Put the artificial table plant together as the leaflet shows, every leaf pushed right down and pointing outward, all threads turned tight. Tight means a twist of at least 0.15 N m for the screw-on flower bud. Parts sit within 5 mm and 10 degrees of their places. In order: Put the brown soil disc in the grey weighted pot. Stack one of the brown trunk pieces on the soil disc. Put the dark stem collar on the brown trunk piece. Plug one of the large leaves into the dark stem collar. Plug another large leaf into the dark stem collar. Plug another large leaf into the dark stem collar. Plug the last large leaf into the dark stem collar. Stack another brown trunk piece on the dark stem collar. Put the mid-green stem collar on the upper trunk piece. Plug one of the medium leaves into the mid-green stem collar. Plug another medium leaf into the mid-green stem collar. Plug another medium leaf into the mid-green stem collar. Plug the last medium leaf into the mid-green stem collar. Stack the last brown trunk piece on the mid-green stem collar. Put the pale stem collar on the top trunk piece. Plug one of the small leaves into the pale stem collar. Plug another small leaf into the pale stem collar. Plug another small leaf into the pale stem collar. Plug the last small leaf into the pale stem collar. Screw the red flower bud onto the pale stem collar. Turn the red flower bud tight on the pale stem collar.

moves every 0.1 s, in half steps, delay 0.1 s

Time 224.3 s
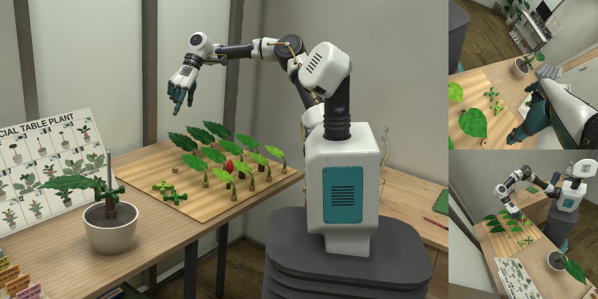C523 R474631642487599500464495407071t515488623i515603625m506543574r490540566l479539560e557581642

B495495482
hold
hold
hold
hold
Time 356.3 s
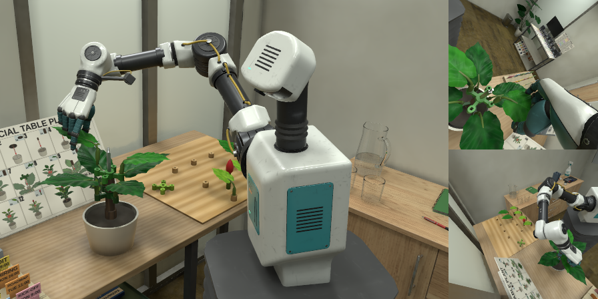C523 R411625546484599498489497401037t515511624i515581626m506544565r490542557l478541552e494573588

R500502500
R500504500
R502504499
R502504499
R502504499
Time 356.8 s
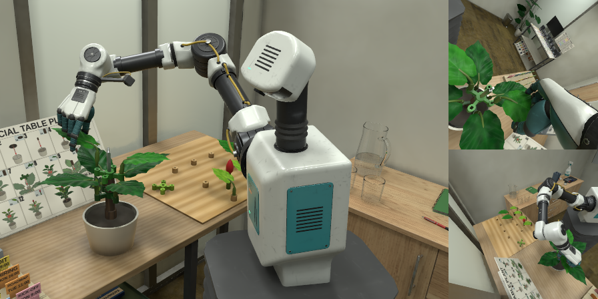C523 R411626546484599498489497401037t515511624i515581626m506544565r490542557l478541552e494574588

R502502499
R503504498
R503506498
R503508498
R502506499
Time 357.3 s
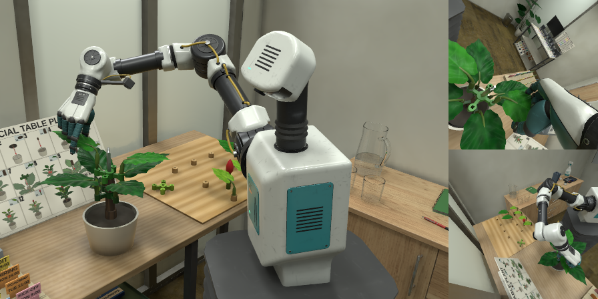C523 R411628546484599498489497401037t515511624i515581626m506544565r490542557l478541552e493575589

R502508499
R503508498
R503508498
R503506498500502500500
R503508498
